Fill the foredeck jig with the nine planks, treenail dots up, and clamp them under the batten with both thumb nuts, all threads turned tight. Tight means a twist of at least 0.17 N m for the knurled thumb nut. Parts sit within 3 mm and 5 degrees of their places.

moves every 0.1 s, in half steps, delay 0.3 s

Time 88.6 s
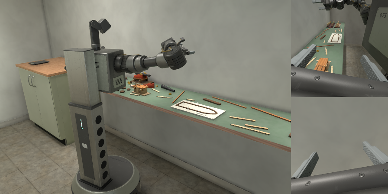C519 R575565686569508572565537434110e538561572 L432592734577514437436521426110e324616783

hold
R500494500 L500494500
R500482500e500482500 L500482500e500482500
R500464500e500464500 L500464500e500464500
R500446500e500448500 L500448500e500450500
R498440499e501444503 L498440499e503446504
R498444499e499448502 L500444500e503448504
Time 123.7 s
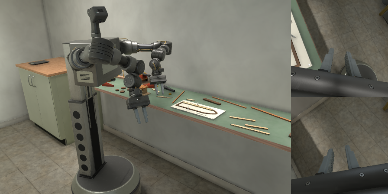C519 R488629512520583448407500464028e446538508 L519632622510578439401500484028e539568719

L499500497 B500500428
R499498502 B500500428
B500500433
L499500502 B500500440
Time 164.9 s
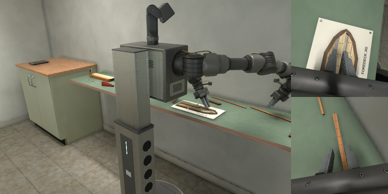C519 R693649599475586545587500549028e648567545 L599655615537586464431500428014e538574687

R504548502 L499512502501500498500
R502538501e487536523 L502508505501504498500
R500528500 L503502511500506500500
R500514500 L503500511
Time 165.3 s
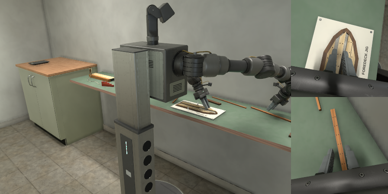C519 R693658599474586545587500549028e647575549 L598657615537586464431500428014e538576687

R498508499 L500502509500498500500
L502500505500494500500
hold
L499500502500498500500
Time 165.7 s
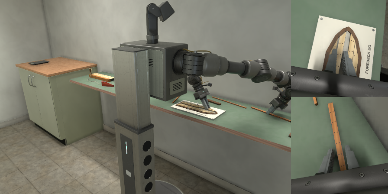C519 R693661599474586545587500549028e646579551 L599657617537585464430500429014e537575687

hold
hold
R500500500500498500483 L499500502500500500514
hold
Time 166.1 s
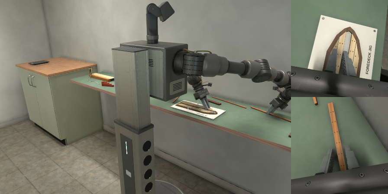C519 R693661599475586545587500549028e646578551 L599657617538585464431500428014e537575688

hold
L500500500
R500496500 L500496500
R500474500 L501474498
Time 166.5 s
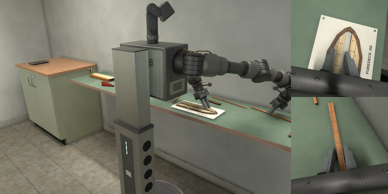C519 R693661599474586545587500550014e646579551 L599657617538585464431500428028e537575688

R497448501500502500496 L496450503500498500514
R486416504500500500500 L481432522501492498500
R467406507 L461434549499486497500
R429428518500494500500 L440454579499480497500
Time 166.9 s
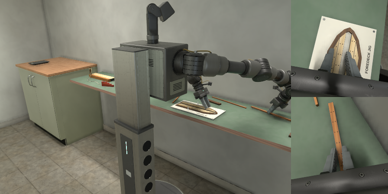C519 R693655599474586545587500549014e647574549 L599651618538585464431500427042e537572688

R391462529498492499500 L426482601496474498500
R371486536498488499500 L419498609496470498500e390496579
R368494537500488500500 L419502609496470498500
R364500535501490503500 L418498608499470497500
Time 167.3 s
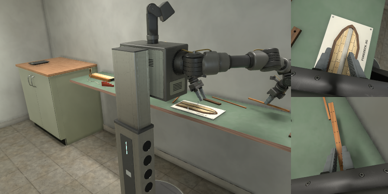C519 R681644602474586544586500552014e650560535 L589644631543585469441501419042e524566700

R364500535501490503500 L418500608499470497500
R363500536499490502500 L417500609499470497500
R365500537499490502500 L418502612499470497500e356502537
R366500536500490500500 L418502612499470497500e357498524
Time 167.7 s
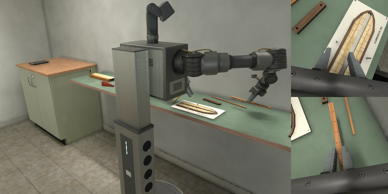C519 R656643609471586542582500557014e650560526 L573644652551583477459500409042e500566714

R367498534500490500500 L418500610499470497500e354496515
R367500534499490502500 L418500608499470497500e353498506
R367498534499488502500 L418498608499470497500e355500493
R369500535500488500500 L417500609499470497500e364498482
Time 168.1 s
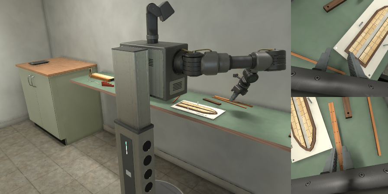C519 R626643617469587539577500563014e650561529 L554644676556582489480500402042e471567719

R369500535500490500500 L418500612499470497500e372494475
R369502535500490500500 L416500611500470496500e380494466
R377506533500492500500 L417498609502470496500
R401522525502492501500 L416500611502470496500
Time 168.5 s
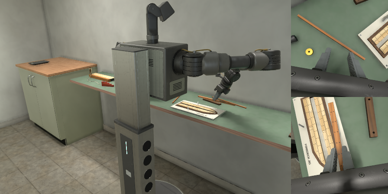C519 R604643623466587536573500568014e649563542 L540644695559581499498500400042e444566716

R431540517 L416500611501470498500
R464554507 L416500611501470498500
R485554503500498500500 L418498608502470496500
R497536501 L417500609502470496500
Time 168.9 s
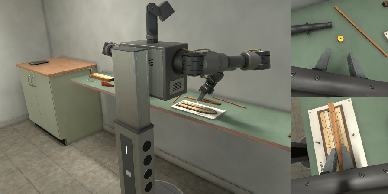C519 R584647628464587535569500572014e645568557 L523644717560579511518500402042e424565709

L416500611502470496500
R500500500 L413500612502468496500
L413500612502468496500
L415498608502470496500
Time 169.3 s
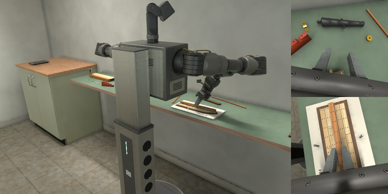C519 R582654628464587535569500573014e644574559 L505644741558578525540500408042e413564702

L414498610501470498500
L414498610501470498500
L413500612504468497500
L413500612504468497500
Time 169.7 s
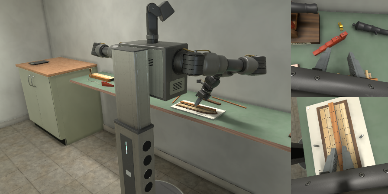C519 R582654628464587535569500573014e644574559 L488643762553576537558500418042e408564699

L415500608504470497500
L414498610503470499500
L414502606503470499500
L426510592503474499500
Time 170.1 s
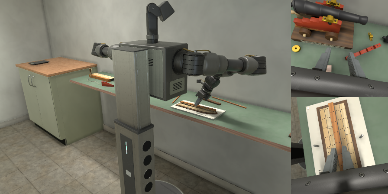C519 R582654628464587535569500573014e644574559 L470643784545575549573499432042e410564700

L439524574503478499500e542512528
L463540546503486499500
L485544524
L495536504
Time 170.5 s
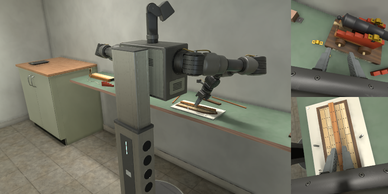C519 R581654628464587535569500573014e644574559 L456646801537574556584500445042e417567705

hold
hold
L501500498
hold
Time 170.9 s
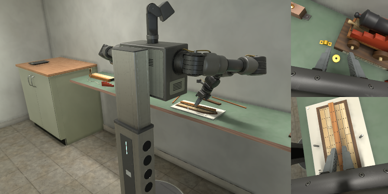C519 R582654628464587535569500573014e644574559 L455652803537573557584500446042e422570707

R500504500494500506500
R498510499485500519500
R498514499483500523500
R501514498486500517500
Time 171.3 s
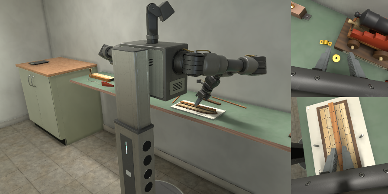C519 R581654628463586534569501573014e644574559 L455652803537573557584500446042e422570707

R502510501492500510500
R504504502
R503500504505500496500
R502500501514500487500
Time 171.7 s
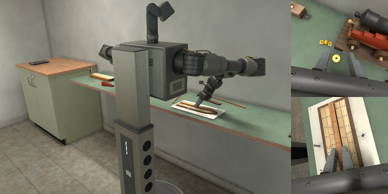C519 R582657628452584525568517572014e643576560 L455652803537573557584500446042e422570707

R498502499517500482500
R499502497516500484500
R498502499511500488500
R498502499
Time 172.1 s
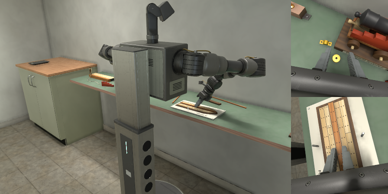C519 R582657629458585531569507572014e644577559 L455652803537573557584500446042e422570707

R497502501
hold
hold
hold
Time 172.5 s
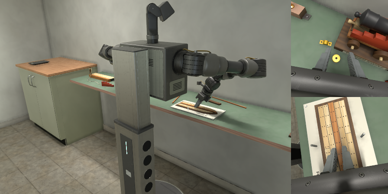C519 R581657629463586535569500573014e644577558 L455652803537573557584500446042e422570707

R500500500500500500514
hold
hold
hold
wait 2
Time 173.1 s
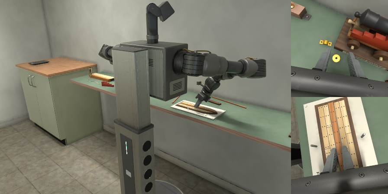C519 R581657629463586535569500573027e644577558 L455652803537573557584500446042e422570707

R501490498e502488501
R501468498e504474500
R508446507500502500514e505456503
R522430519498504499500e504440509
R544440540496506495500
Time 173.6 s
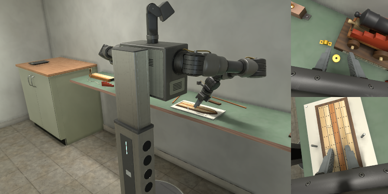C519 R581654629463586535569500573028e644575558 L455652803537573557584500446042e422570707

R569466561494510494500
R586490575492512493500
R594502582490514492500
R594502582491514491500
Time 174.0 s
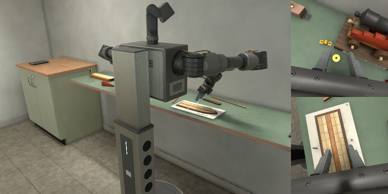C519 R591644637467588535573500569042e644565561 L455652803537573557584500446042e421571707

R592502578491514491500
R582508571493514492500
R567520557494512494500
R545536539496508495500
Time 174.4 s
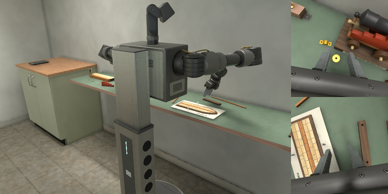C519 R607645651473591532578500563042e640562572 L455652803537573557584500446042e421570707

R525546521
R510540508
R502522501
hold
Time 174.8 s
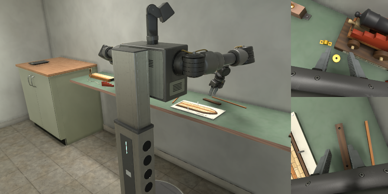C519 R617651660478593530581500558042e635565580 L455652803537573557584500446042e421570707

hold
R499514502
R497528505
R496534507
R499530506
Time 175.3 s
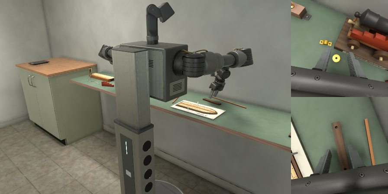C519 R617654660478593531581500558042e634567581 L455652803537573557584500446042e421570707

R498526504
R500522500
R500514500
hold
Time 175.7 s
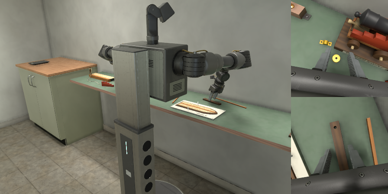C519 R617660662478593531581500558042e633571583 L455652803537573557584500446042e421570707

hold
hold
R501500498500500500477
hold
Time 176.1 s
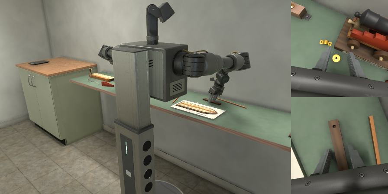C519 R617662662478593531581500558042e632572583 L455652803537573557584500446042e421570707

hold
hold
hold
hold
R500496500500500500494
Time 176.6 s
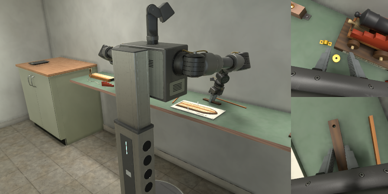C519 R617662662478593531581500558024e632572583 L455652803537573557584500446042e421570707

R500476500
R498452499
R495422497500504500500
R487410491500512500500e517438482
R468428480500532500500
